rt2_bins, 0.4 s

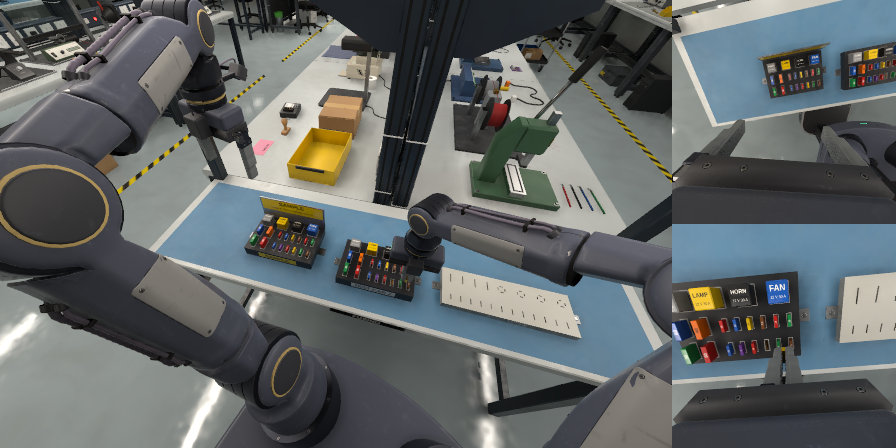R 405 55 80, 0 0 -100, 27 -96 0, 4. L 299 456 338, 0 0 -100, 0 -100 0, 110. Base. Camera 39 42 651, 56 34 -76, 52 -85 0

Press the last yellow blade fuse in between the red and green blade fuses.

0 122 145 112 128 128 128 255 128 128 128 128 128 128 0 128 128 128
